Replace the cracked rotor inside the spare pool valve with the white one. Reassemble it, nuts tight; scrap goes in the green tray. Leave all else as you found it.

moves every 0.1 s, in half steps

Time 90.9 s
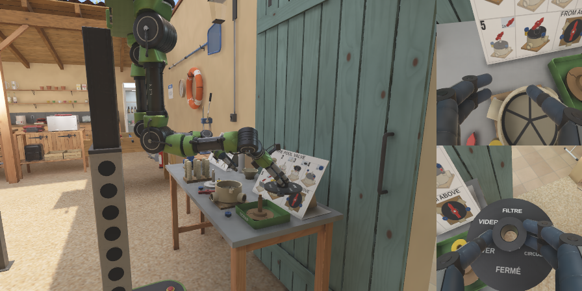C509 R563571480567574504507500400036t500473645i512527646m488526646e443530481 L522586587568572508511500401047t500533645i512468647m488468646e399530581

L468506630501480498500
L468508630501480498500
L466512629503480499500
L466514629503480499500
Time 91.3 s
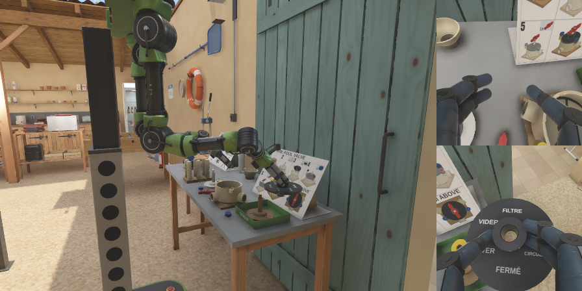C509 R563571480567574504507499400036t500473645i512527646m488526646e443530481 L517588609568572515522500402047t500533645i512468647m488468646e399530580

L466516631501480498500
L468516630501482498500
L467516627501482498500
L468514619503482499500
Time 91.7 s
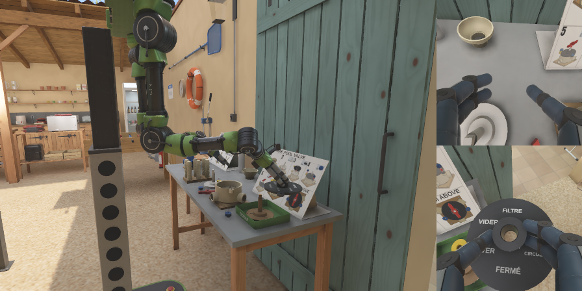C509 R563571480567574504507499400036t500473645i512527646m488526646e443530481 L512591631567571522532499405047t500533645i512468647m488468646e403530582

L474512600503484499500
L480508576502488501500
L487504546
hold
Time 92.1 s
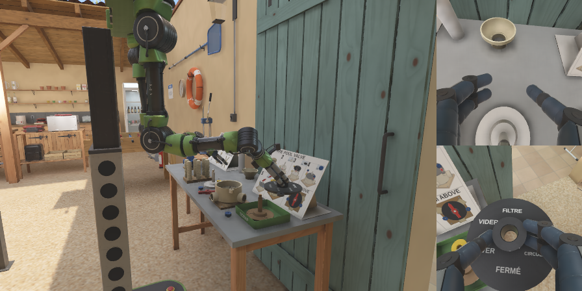C509 R563571480567574504507499400036t500473645i512527646m488526646e443530481 L509592644565571526538500407047t500533645i512468647m488468646e407530586

hold
hold
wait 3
L499500497
hold
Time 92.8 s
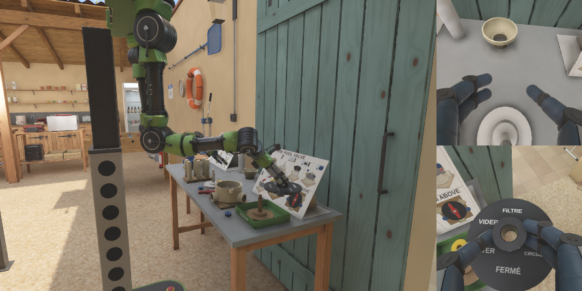C509 R563571480567574504507499400036t500473645i512527646m488526646e443530481 L509592644565571527538500408047t500533645i512468647m488468646e407530586

hold
hold
L498498499 B499500500
B491500500
B476500501
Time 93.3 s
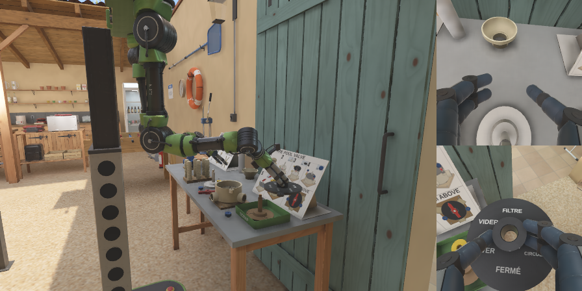C509 R562571480566575504507499400036t500473645i512527646m488526646e441530480 L508593643565571527538500408047t500533645i512468647m488468646e406530585

B461500501
B451501501
B447501501
B450500502
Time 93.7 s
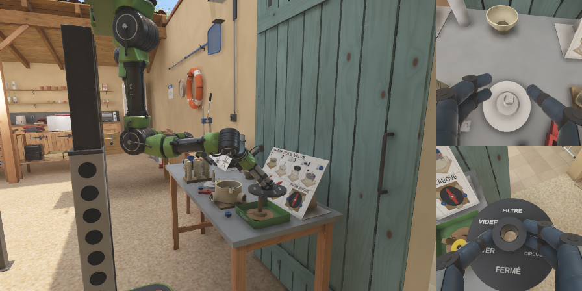C509 R543570472567574505507500400036t500473645i512527646m488526646e423530473 L488592636565571527538500408047t500533645i512468647m488468646e387530577

B461500502
B477500501
hold
hold
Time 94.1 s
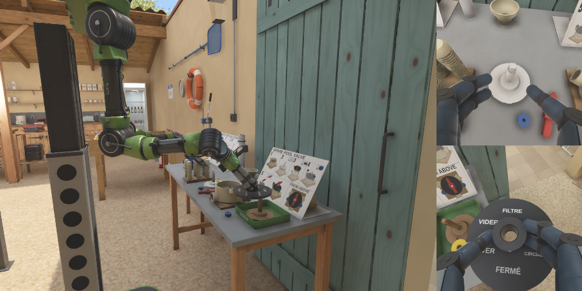C509 R532570468567574505508500400036t500473645i512527646m488526646e414530468 L477591631565570528539500408047t500533645i512468647m488468646e377529574

hold
hold
hold
hold
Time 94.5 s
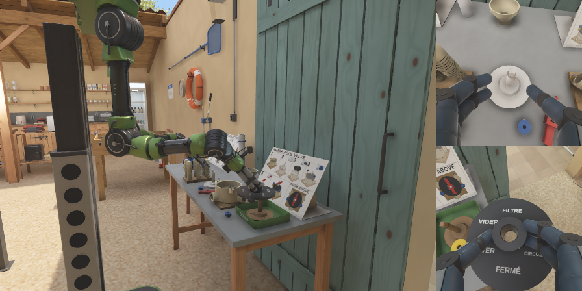C509 R534571469566575505508499400036t500473645i512527646m488526646e414530469 L479593632565571527539500408047t500533645i512468647m488468646e377530573

hold
hold
hold
hold
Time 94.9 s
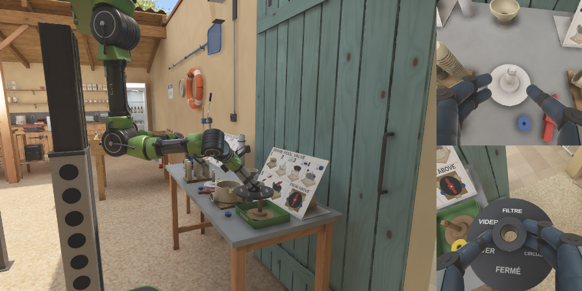C509 R533571469567574505508499400036t500473645i512527646m488526646e414530469 L478592632565571527539500408047t500533645i512468647m488468646e377530573

hold
hold
hold
L505510502t500496500i500505500m500505500
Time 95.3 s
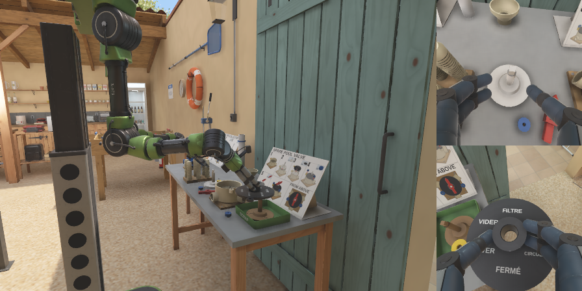C509 R533571469567574505508499400036t500473645i512527646m488526646e413530469 L478592632565571527539500408047t500533645i512468647m488468646e377530573

L517524505
L533544510t500496500i500505500
L539558511t500496500i500505500m500504500
L543564512t500496500i500505500m500504500
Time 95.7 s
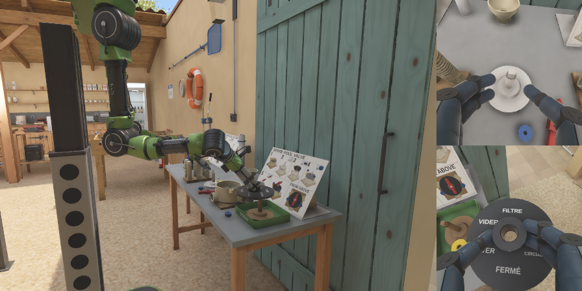C509 R534571469567574505508499400036t500473645i512527646m488526646e414530469 L483598633565571527539500408038t500528645i512474647m488473646e382529578

L541562511500502500500t500496500i500505500m500504500
L534550508t500496500i500505500m500504500
L525538507t500496500i500505500m500504500
L514522504t500496500i500505500m500504500
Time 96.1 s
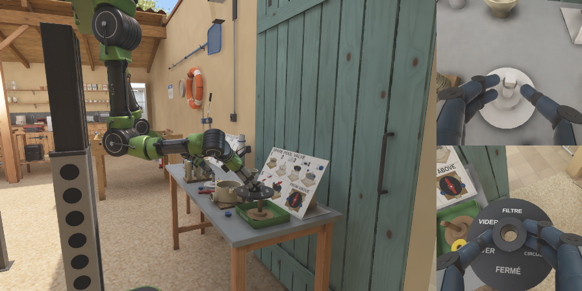C509 R533571469567574505508499400036t500473645i512527646m488526646e413530469 L489608635565571527538500407027t500523645i512480647m488478646e390527585

R498498499 Lt500496500i500505500m500504500
L500502500t500496500i500505500m500504500
Lt500496500i500505500m500504500
Lt500496500i500501500m500504500
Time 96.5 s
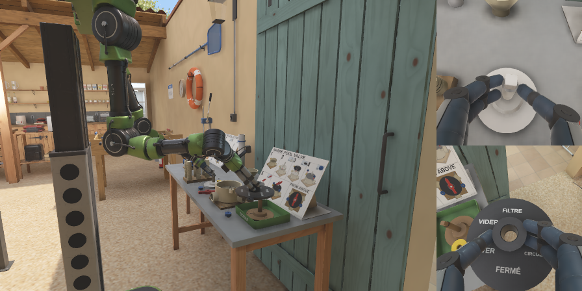C509 R533571469567574505508499400036t500473645i512527646m488526646e413530469 L490609635565571527538500407018t500519645i512485647m488482646e392526586

Lt500499501i500499500m500504501
Lt500501500m500504500
Lm500505500
L498498499501500498500m500503500
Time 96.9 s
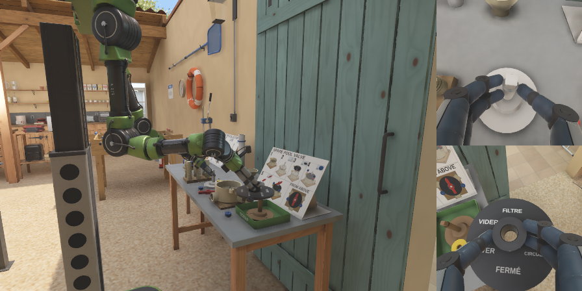C509 R534571469567574505508499400036t500473645i512527646m488526646e414530469 L490609635565571527538500407017t500519645i512484647m488487647e392526586

Lt500493498i500505498m500504498
Lt500489496i500508497m500506497
Lt500491497i500506498
L498490499t500491497i500507498m500507497
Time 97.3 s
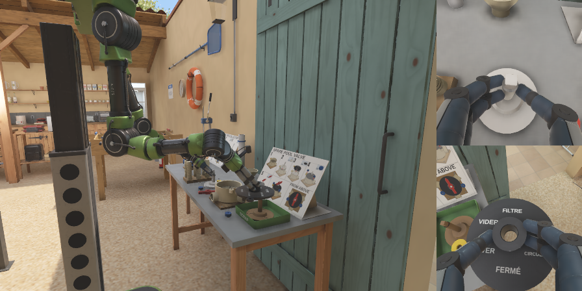C509 R534571469567574505508499400036t500473645i512527646m488526646e414530469 L490609635566570527538500407013t500517645i512485646m488487646e392526586

L498476499t500490496i500508497m500509496
L498456499m500509497
L498438499m500508497
L498428499t500489496i500509497m500509497
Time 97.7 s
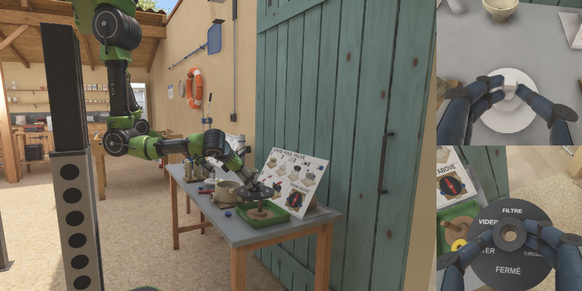C509 R534571469567574505508499400036t500473645i512527646m488526646e413530469 L491602635566570527538500407013t500516645i512485646m488488646e389527584

L497432501t500488495i500510496m500510496
L498448499t500486495i500512496m500511496
Lt500486494m500512495
hold
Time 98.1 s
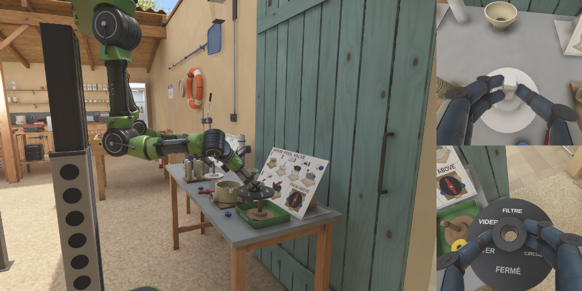C509 R534571469567574505508499400036t500473645i512527646m488526646e414530469 L490595635565571527538500407012t500516644i512486646m488488646e386528581

Li500512495
hold
hold
L499476487
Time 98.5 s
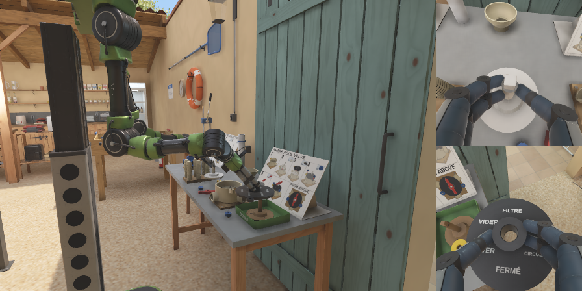C509 R534571469567574505508499400036t500473645i512527646m488526646e414530469 L491594635566571527538500407012t500516644i512486646m488488646e386528581

L505452474501500498500
L512424453502498496500
L516408437502498495500
L520410419502498495500
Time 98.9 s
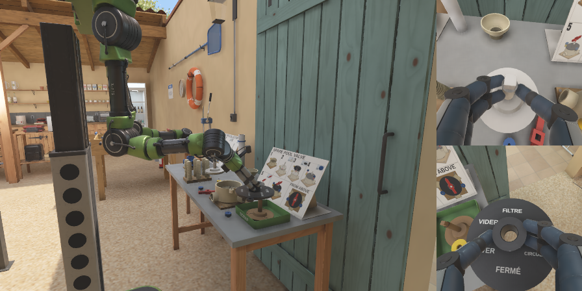C509 R534571469567574505508499400036t500473645i512527646m488526646e413530469 L493582628566569528539500408012t500516644i512486646m488488646e382529577

L524422406505498493500
L529450388505498493500
L534472377503498493500
L535490369503498493500
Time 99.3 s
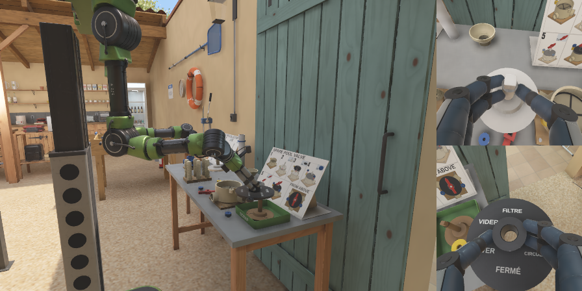C509 R534571469567574505508499400036t500473645i512527646m488526646e414530469 L498574609568566531540502408012t500516644i512486646m488488646e376530571

L537498366503498493500
L539502362503498493500
L537502361503500493500
L535506365503500493500
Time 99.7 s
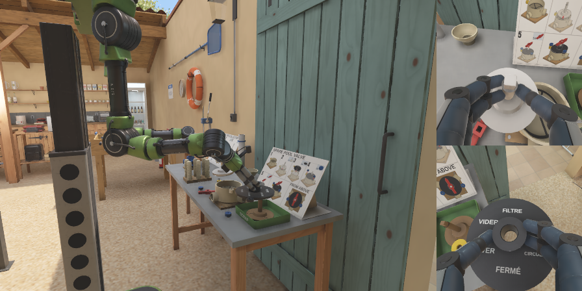C509 R534571469567574505508499400036t500473645i512527646m488526646e414530469 L505575586570563534542502409012t500516644i512486646m488488646e374530569

L534508373
L528510392502500496500
L521508417
L511504450
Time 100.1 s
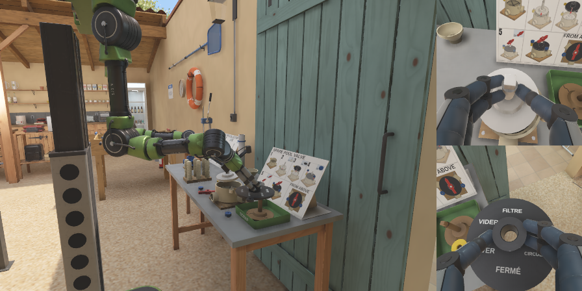C509 R534571469567574505508499400036t500473645i512527646m488526646e414530469 L510577569571562535542503409012t500516644i512486646m488488646e377530569

Rm500487497
L499500493
hold
hold
hold
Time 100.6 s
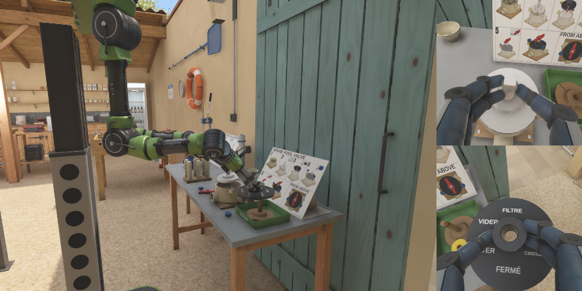C509 R534571469567574505508499400036t500473645i512527646m488526646e414530469 L511577567571562534542503409012t500516644i512486646m488488646e378530569

L499512502
L499526502
L497532503
L493528501501500498500
